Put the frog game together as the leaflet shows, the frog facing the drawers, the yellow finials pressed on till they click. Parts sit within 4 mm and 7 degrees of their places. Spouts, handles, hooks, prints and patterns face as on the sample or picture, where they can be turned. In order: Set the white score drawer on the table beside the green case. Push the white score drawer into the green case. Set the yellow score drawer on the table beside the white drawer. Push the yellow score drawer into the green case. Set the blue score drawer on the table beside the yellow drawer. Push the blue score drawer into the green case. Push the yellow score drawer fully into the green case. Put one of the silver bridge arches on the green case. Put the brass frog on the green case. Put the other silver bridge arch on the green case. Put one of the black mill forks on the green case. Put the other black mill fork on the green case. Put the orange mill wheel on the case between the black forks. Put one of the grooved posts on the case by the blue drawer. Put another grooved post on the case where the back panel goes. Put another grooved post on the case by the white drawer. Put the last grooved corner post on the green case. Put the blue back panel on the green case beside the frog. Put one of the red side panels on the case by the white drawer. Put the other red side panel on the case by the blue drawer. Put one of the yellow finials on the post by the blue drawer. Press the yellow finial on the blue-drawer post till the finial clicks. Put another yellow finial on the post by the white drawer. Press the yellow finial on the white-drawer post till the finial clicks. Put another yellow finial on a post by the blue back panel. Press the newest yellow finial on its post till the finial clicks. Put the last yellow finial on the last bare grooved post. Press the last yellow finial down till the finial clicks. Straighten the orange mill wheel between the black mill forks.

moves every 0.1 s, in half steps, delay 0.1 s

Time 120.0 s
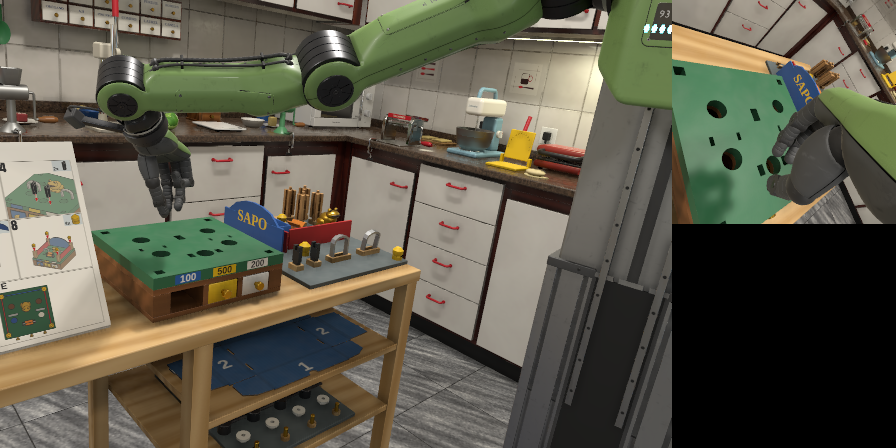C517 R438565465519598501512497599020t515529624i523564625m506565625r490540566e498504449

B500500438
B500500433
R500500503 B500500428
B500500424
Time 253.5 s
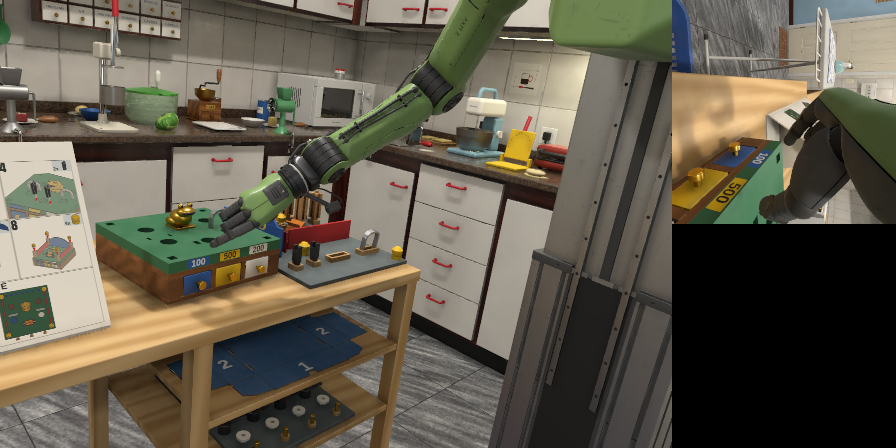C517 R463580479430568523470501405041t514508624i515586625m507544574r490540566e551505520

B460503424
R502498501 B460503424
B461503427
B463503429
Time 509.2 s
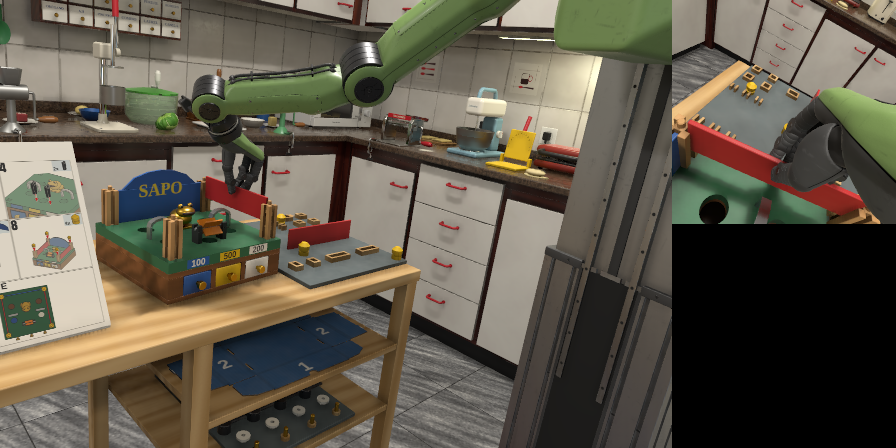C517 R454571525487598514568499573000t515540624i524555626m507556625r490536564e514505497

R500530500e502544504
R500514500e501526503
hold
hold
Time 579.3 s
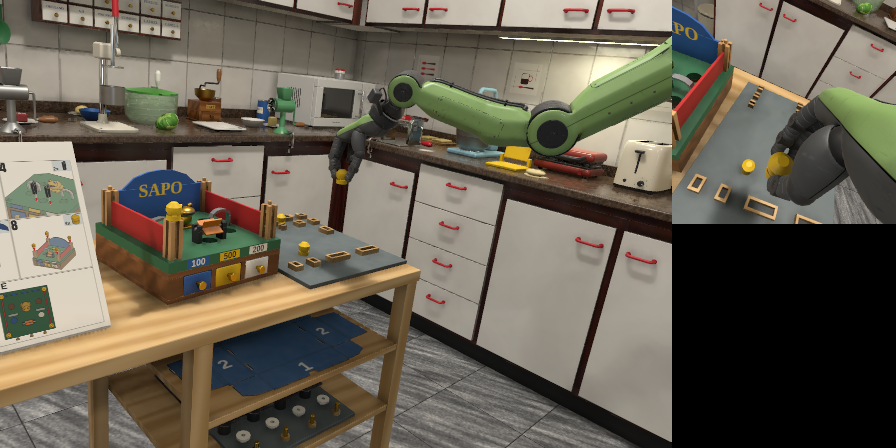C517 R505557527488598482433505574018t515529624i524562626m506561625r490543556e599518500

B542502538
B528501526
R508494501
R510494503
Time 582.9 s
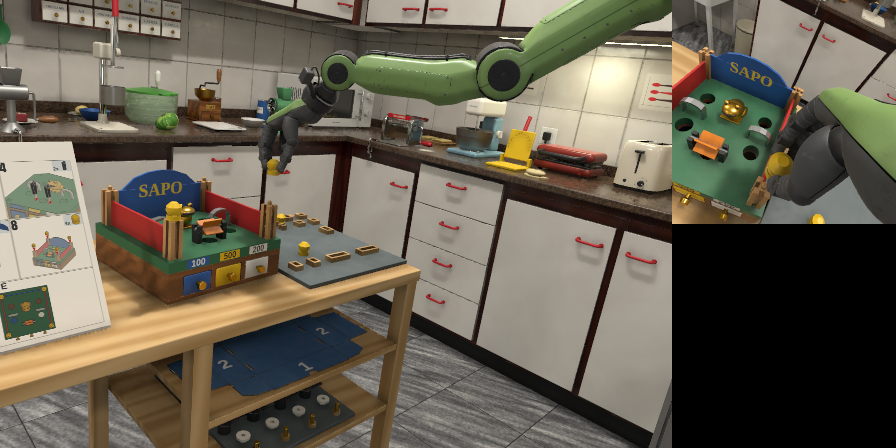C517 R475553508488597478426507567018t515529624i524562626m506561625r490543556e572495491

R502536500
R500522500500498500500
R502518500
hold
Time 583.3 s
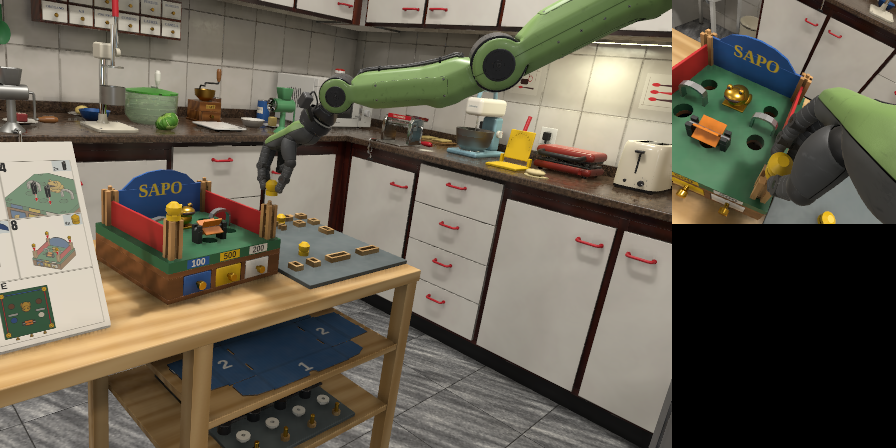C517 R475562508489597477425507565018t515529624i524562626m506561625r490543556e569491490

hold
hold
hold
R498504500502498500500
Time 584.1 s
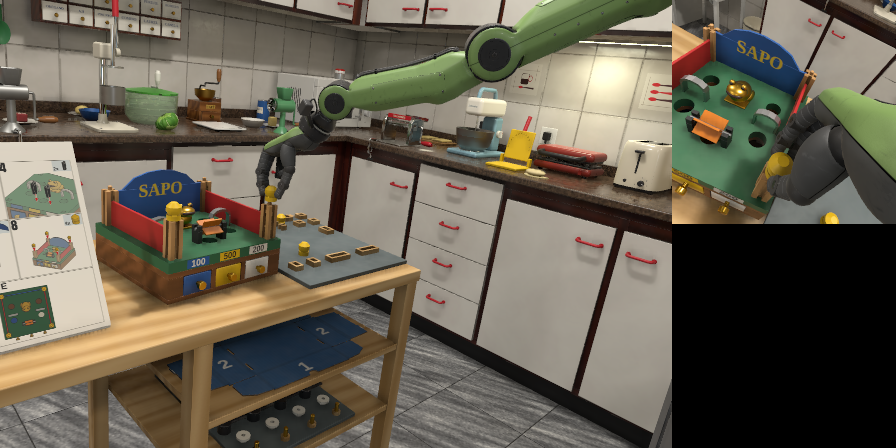C517 R475565508489597478424506564018t515529624i524562626m506561625r490543556e566488490

R502506500
R502506500500498500500
hold
hold
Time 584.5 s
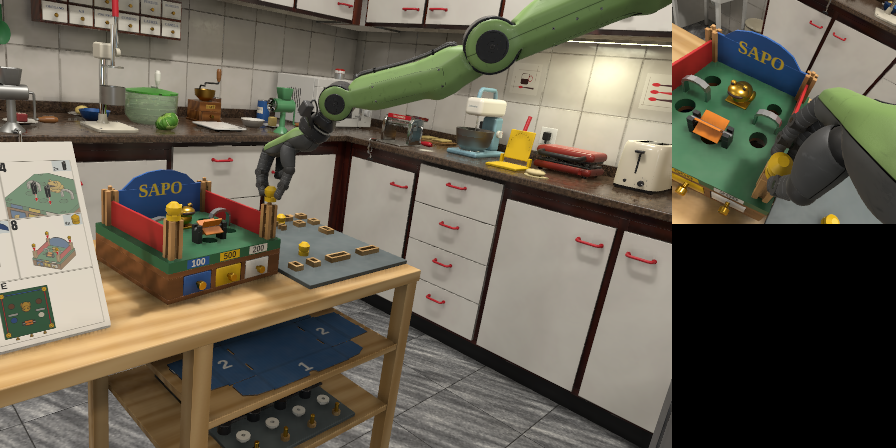C517 R475565508489597478423505563017t515529624i524562625m506561625r490543556e565485489

R500500500
R500496500500500498500
hold
R500496502
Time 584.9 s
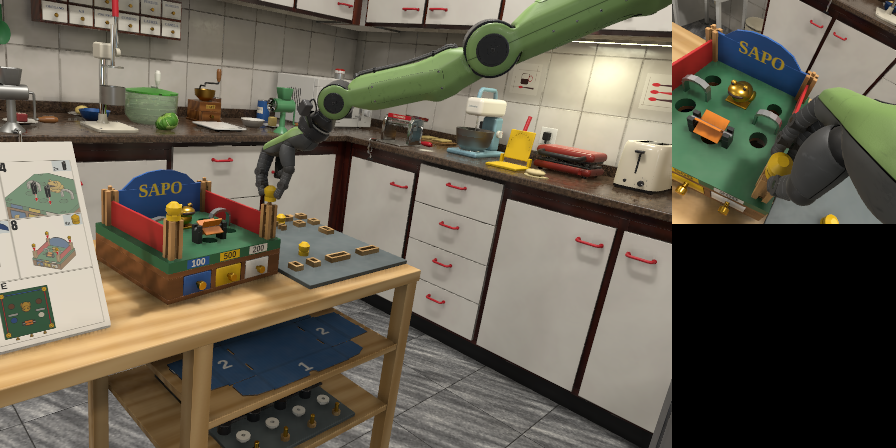C517 R475565508490597478423506563018t515529624i524562625m506561625r490543556e565487489

hold
hold
hold
R500500500500502502500
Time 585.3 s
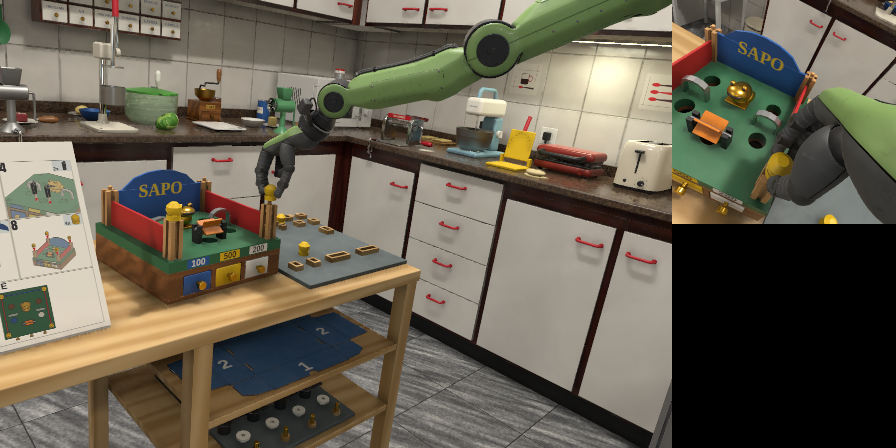C517 R475564508490597478423506563018t515529624i524562625m506561625r490543556e565487490

R502502498
R502504498t503517495i497489496m500496499
R500506498
hold
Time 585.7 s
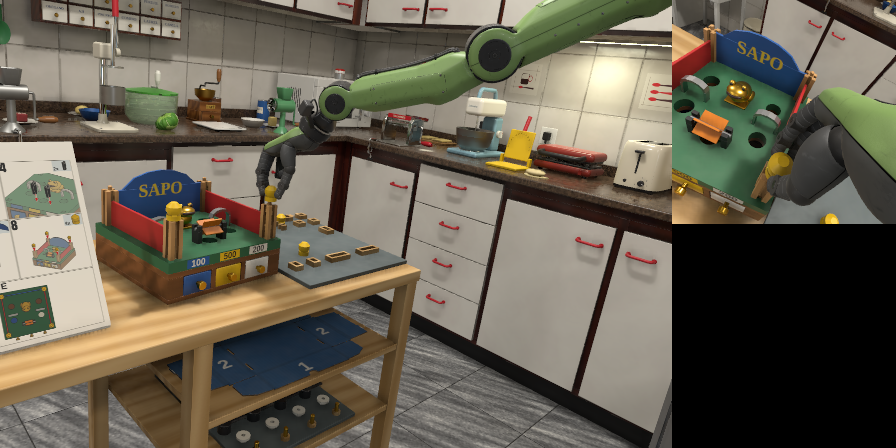C517 R475565508489597478423505564018t515529624i524562626m506561625r490543556e567488490

R500506498500498500500
R502506498
hold
hold
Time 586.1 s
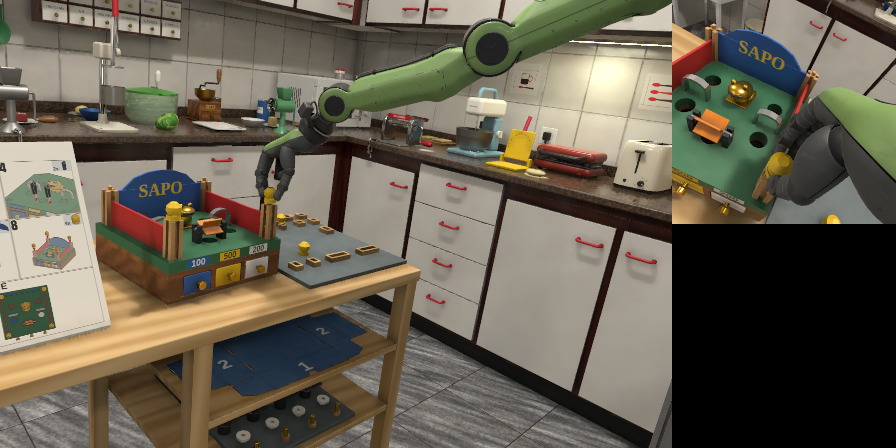C517 R475566508489597478423505563018t515529624i523563625m506561625r490543556e565486489

hold
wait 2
R502502498
R502506498502498500500
hold
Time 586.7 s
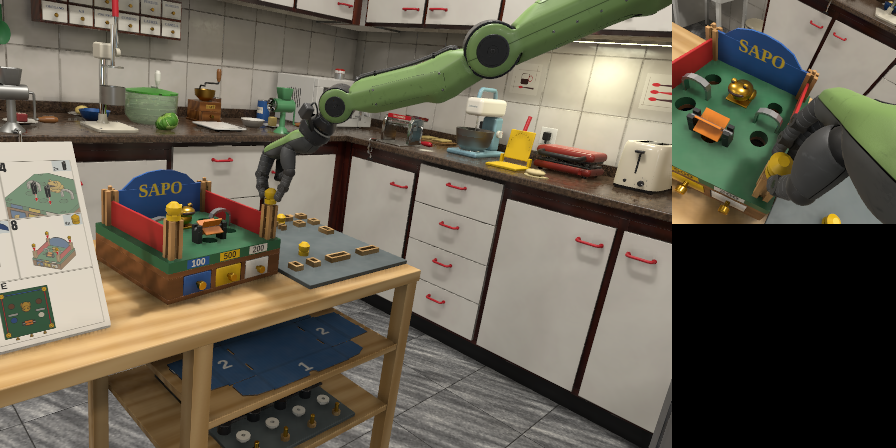C517 R475566508489597478423505563018t515529624i523563625m506561625r490543556e565487489

hold
R500502498500500500500
hold
Rt501513496i499491497
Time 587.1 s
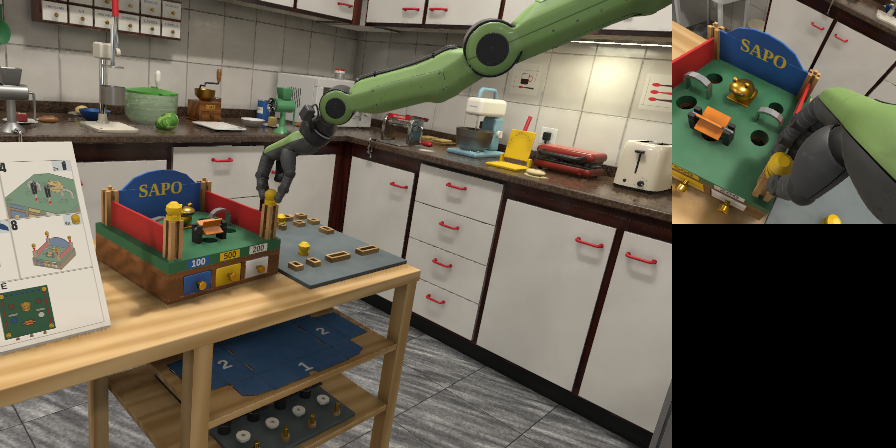C517 R475566508488597478422505563018t515529624i523563625m506561625r490543556e565486489

R502500500t500504499i500497499m500499499
Rt500499500i500501500m500501500
R500500500t500498500i499502500m500502500
Rt500497500i499503500m500503500
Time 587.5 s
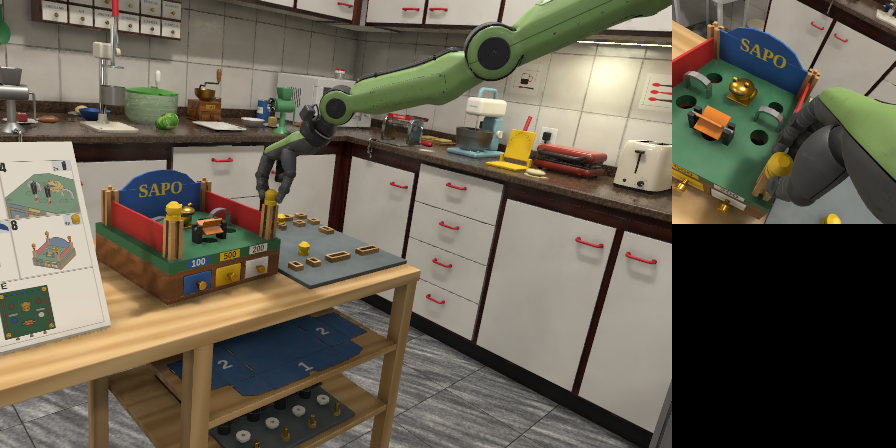C517 R476567508489597479422505563021t515527624i524564626m506562625r490543556e566488489

Rt500496500i500504500m500504500
Rt500494500i500507500m500509500r500498504
Rt500496500i501505500m500507500r500497506
Rt500498500r500498507
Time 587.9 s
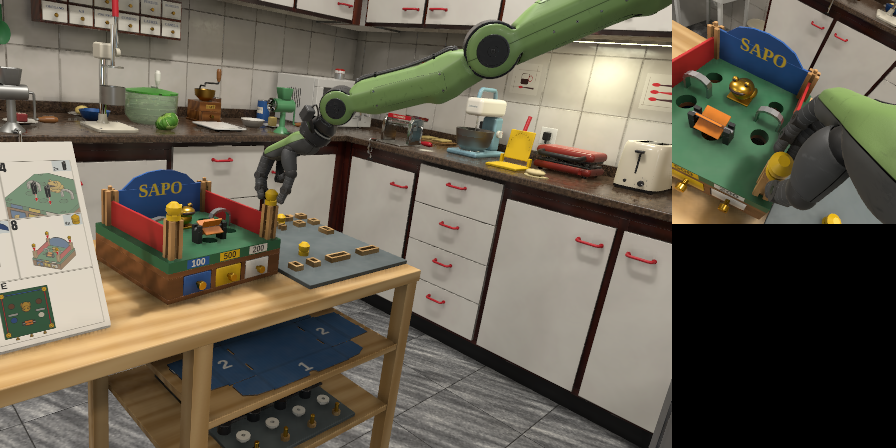C517 R475567508489597478422505563032t515522624i523570626m506569625r490542558e565487489

R500498500r500499506
R500494500
R500490500r500500502
R500484500502500500500
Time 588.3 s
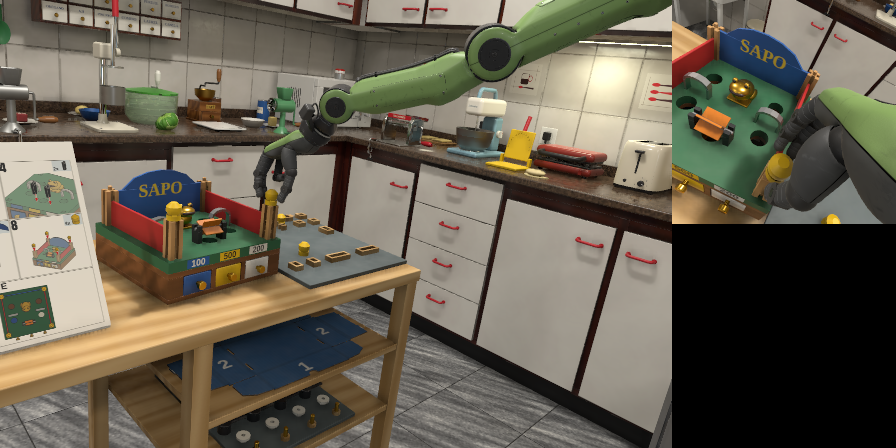C517 R475566508489597479422505563035t515521624i524572626m506572625r490540565e566488489

R500478500
R500472500504496502500
R500470498508490503500
R502482498514484505500
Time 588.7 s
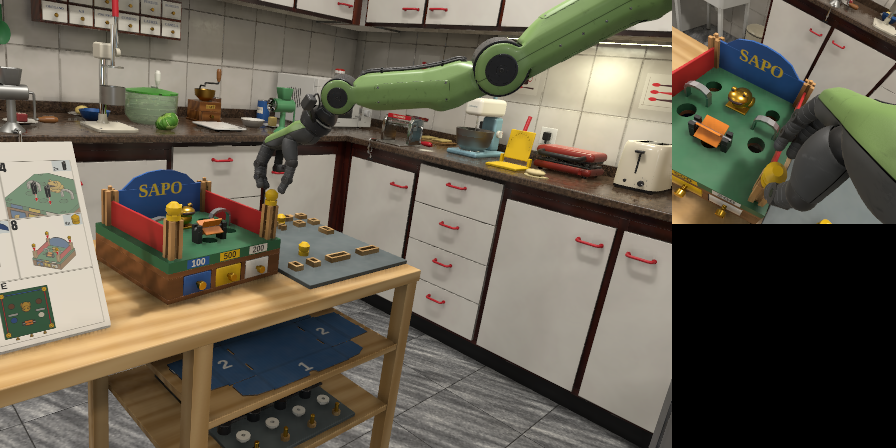C517 R475561508488597481421502561035t515521624i524572626m506572625r490540566e570494490

R500492498517478507500
R500496496519476508500
R500496496518478505500
R502498496516482505500
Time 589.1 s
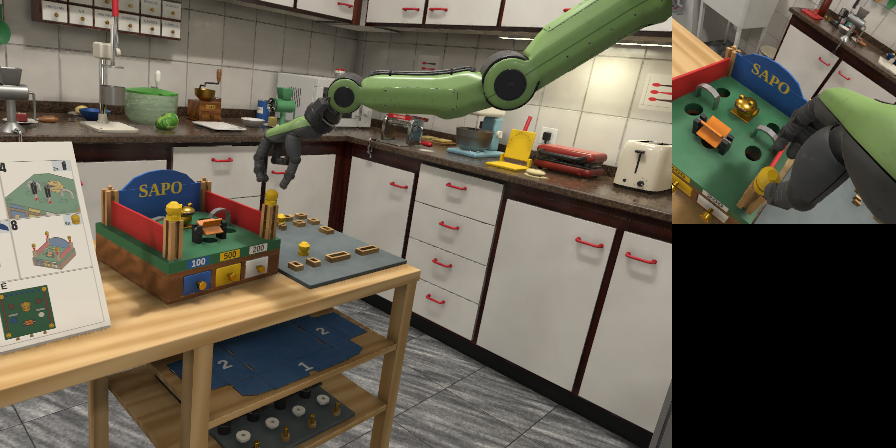C517 R475558508486599492412491548035t515521624i524572626m506572625r490540566e575499490

R502496496514484505500
R502498498512486505500
R500496498510490503500
R502498498506494500500
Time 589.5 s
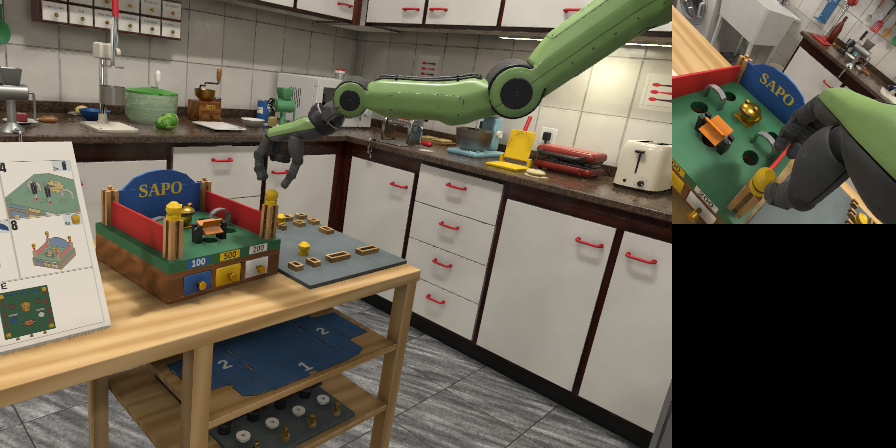C517 R476558508483598500408484536035t515521624i524572626m506572625r490540566e578502490

hold
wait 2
Rt505502501i500504500m500501500
Rt529516498i501523499m501513503r500499507
Rt548536485i502545492m500541501r499508533
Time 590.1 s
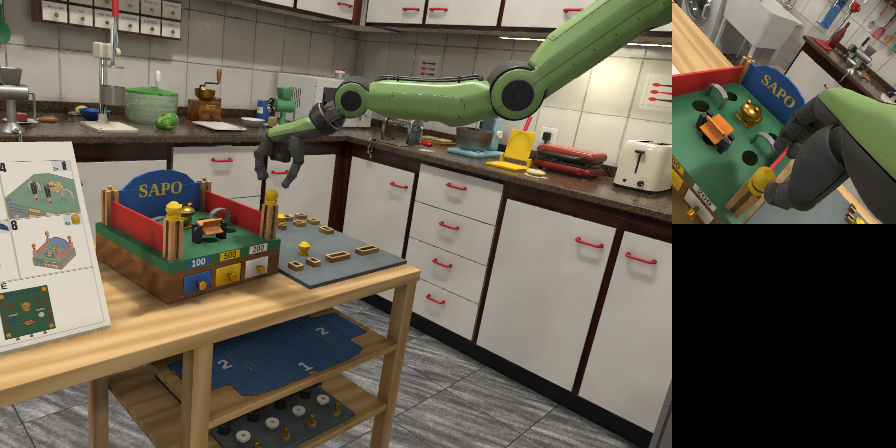C517 R476558508483598502408483534035t516522624i524572626m506572625r490540566e579503490

Rt546554468i503560476m499558492r495549553
Rt519561457i502546474m498559478r494593531
R500500500t493550461m498536481r494591499
Rt485529478i500509490m499516488
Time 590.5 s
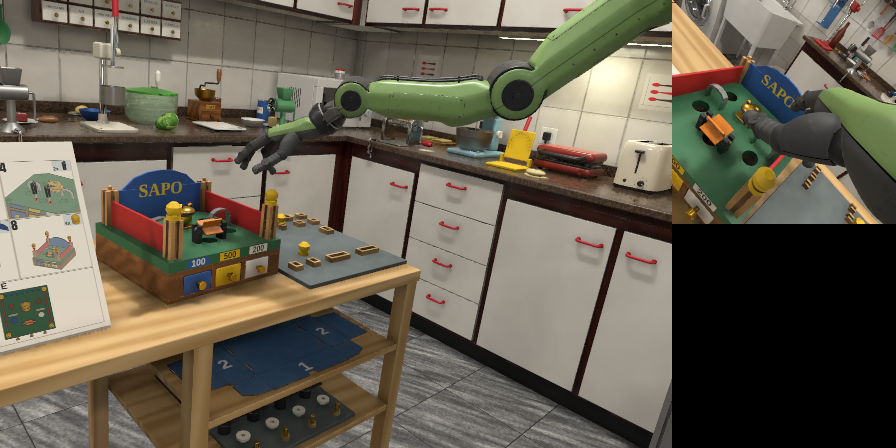C517 R476558508483598501408483534043t571575596i527634606m505632619r487587621e579503490

Rt493510492i498500500m500503498r499513491
Rt498494505i493478519m499478513r500495504
Rt494478513i490445530m499431514r502455517
Rt483464513i493419523m501404480r505415497
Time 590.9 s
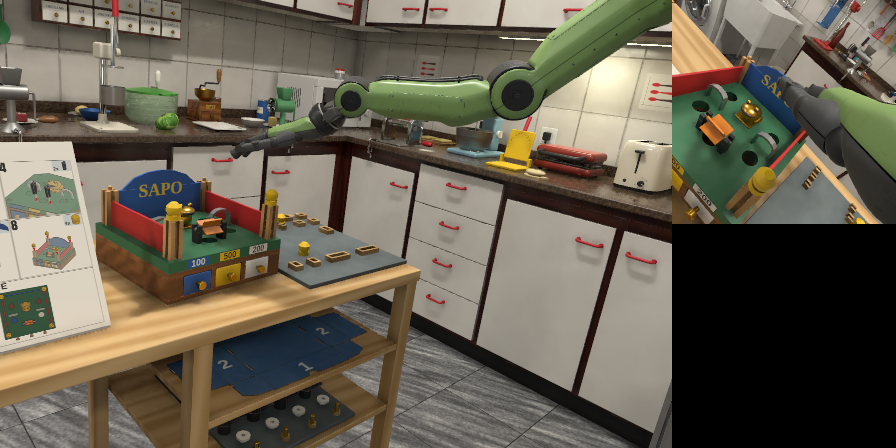C517 R476558508483598501408483534023t559602576i524637604m504642612r483636605e579503490

Rt471456502i497434508m503426454r506415460
Rt473464494m502468456r505451451
Rt481476495i500489498r502487469
Rt490488498i500497499m500499494
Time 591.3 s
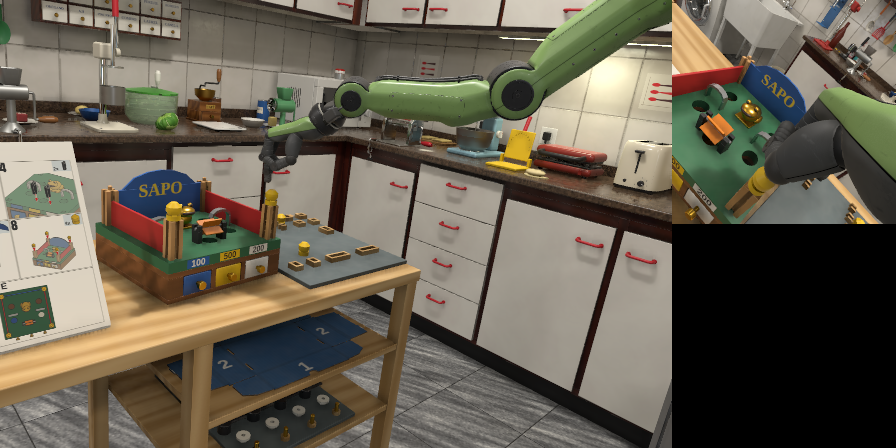C517 R476558508483598502408483534000t532556585i517556627m506545581r489541579e579503490

Rt497497499m500499497r500500494
R500504500t498498498i501494498
R500512500
R500516498i500497499
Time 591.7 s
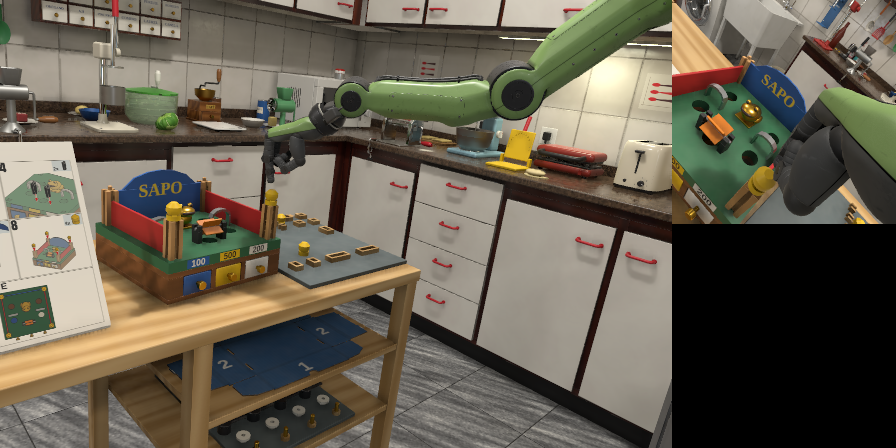C517 R476558508483598502408483534000t523545582i517551625m506543575r490540567e579503490

R498514498i500499500
R500512500
R500510500
R500510500500500498500
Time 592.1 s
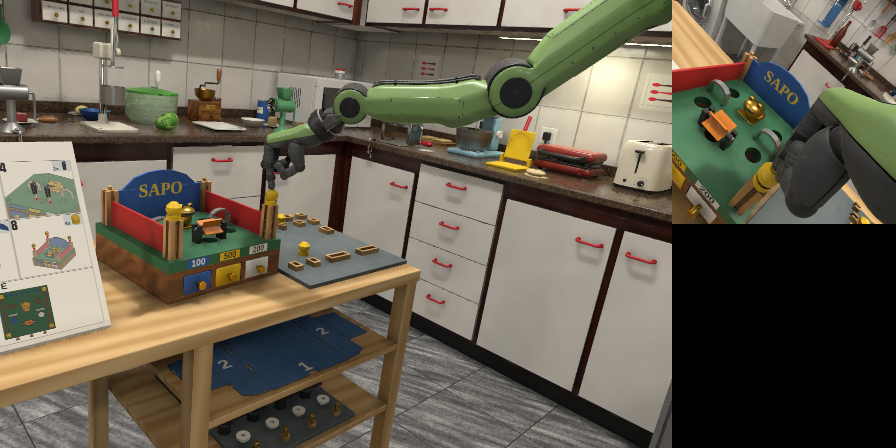C517 R476561508483598501408483534000t521544581i517549625m506543574r490540566e578502489

R500514502
R502522502
R506532502500500494500
R508536501
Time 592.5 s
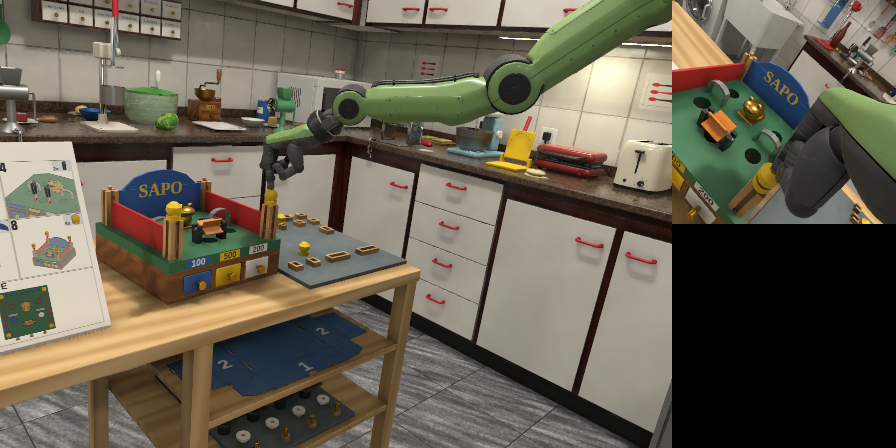C517 R475561508482598501408482534000t521544581i517548625m506543574r490540566e576500489

R510536501
hold
hold
R508524501500500494500
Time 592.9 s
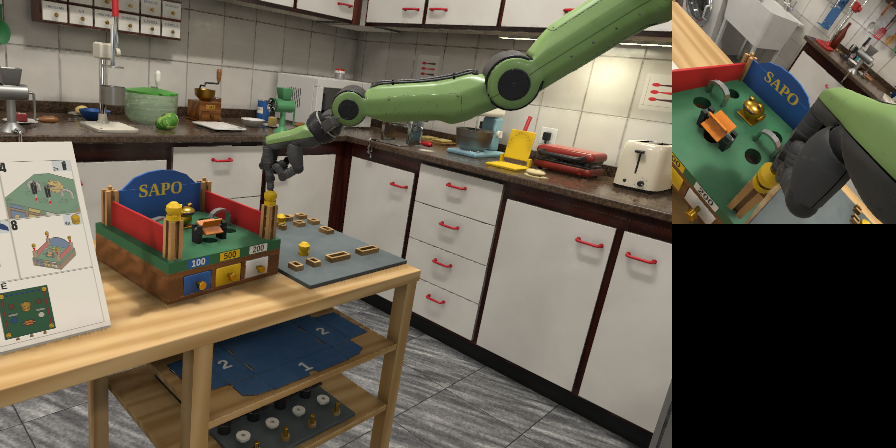C517 R475561508482598501408482534000t521544581i517547624m506543574r490540566e575499489

R506514500500500496500
R502504500500500498500
R500496500
R500486500500500500500
